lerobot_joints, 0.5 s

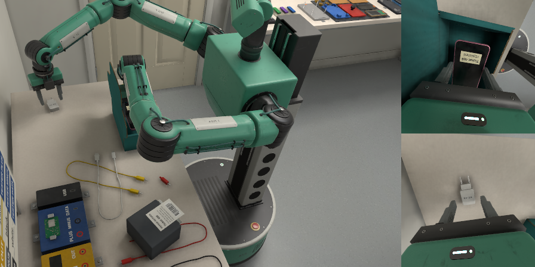R joints 110 31 -123 70 -65 77 -72, 726 -269 48, -2 0 -100, -98 -22 2, 60. L joints 101 7 -93 104 101 -86 7, 443 -88 77, -1 1 -100, -100 0 1, 70. Torso joints 492. Base. Camera 672 893 979, -34 -63 -70, -92 36 12
{"right_j1.pos": 109.6, "right_j2.pos": 30.6, "right_j3.pos": -122.6, "right_j4.pos": 69.6, "right_j5.pos": -65.5, "right_j6.pos": 76.8, "right_j7.pos": -71.7, "right_grip.pos": 54, "left_j1.pos": 101.1, "left_j2.pos": 7.3, "left_j3.pos": -92.6, "left_j4.pos": 104.3, "left_j5.pos": 100.9, "left_j6.pos": -86.4, "left_j7.pos": 6.5, "left_grip.pos": 64, "t1.pos": 492.2, "forward.pos": 0.0, "left.pos": 0.0, "turn_left.pos": 0.0}

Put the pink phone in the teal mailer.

{"right_j1.pos": 107.1, "right_j2.pos": 30.5, "right_j3.pos": -123.2, "right_j4.pos": 69.9, "right_j5.pos": -66.7, "right_j6.pos": 73.9, "right_j7.pos": -71.2, "right_grip.pos": 54, "left_j1.pos": 96.7, "left_j2.pos": 6.9, "left_j3.pos": -97.4, "left_j4.pos": 105.1, "left_j5.pos": 95.1, "left_j6.pos": -82.1, "left_j7.pos": 7.6, "left_grip.pos": 55, "t1.pos": 493.5, "forward.pos": 0.1, "left.pos": 0.0, "turn_left.pos": 0.0}
